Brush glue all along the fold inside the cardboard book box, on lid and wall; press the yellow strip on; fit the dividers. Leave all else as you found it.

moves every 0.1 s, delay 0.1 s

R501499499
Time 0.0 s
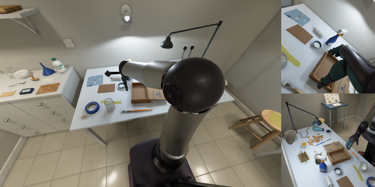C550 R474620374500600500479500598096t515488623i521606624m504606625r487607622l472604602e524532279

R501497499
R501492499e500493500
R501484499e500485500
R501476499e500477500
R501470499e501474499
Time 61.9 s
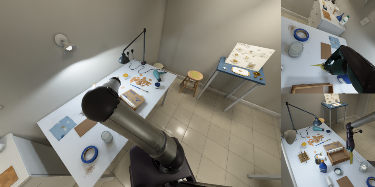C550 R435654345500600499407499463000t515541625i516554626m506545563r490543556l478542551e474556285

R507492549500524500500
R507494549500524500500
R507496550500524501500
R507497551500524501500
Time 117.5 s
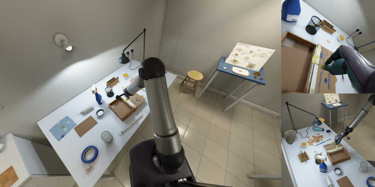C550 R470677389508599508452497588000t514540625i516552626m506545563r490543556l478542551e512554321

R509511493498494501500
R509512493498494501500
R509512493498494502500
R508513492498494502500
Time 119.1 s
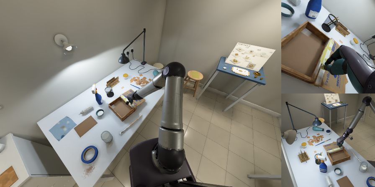C550 R477691383502600502431500572000t514541625i516552626m506545563r490543556l478542551e539567336

R500503500493500494500
R498502501491500491500
R497501502491500490500e416486478
R497499502491500490500
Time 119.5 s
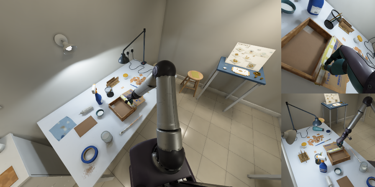C550 R477693382509599494431511572000t514541625i516552626m506545563r490543556l478542551e527564334

R497499502491500490500
R497500502491500490500
R498502502491500490500
R500507501493500492500
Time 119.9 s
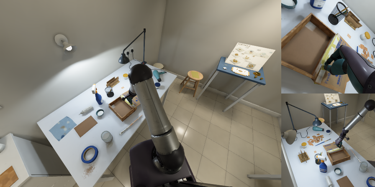C550 R476693383521596483434527570000t514541625i517552626m506545563r490543556l478542551e501563326

R501511500496500495500
R502510499
hold
hold
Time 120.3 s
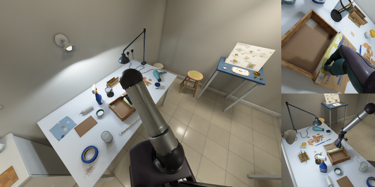C550 R476695384526594479435533569000t513539625i517548624m506545563r490543556l478542551e491568324

hold
hold
Ri501494498
hold
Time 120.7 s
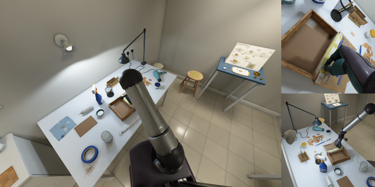C550 R475695384526594479435533569000t513538625i517547624m506545563r490543556l478542551e491568324

R503505497
R503501497t502515496i501493497
R503496497
R504495496t503510497i501497499m500499503r500499502l500499501
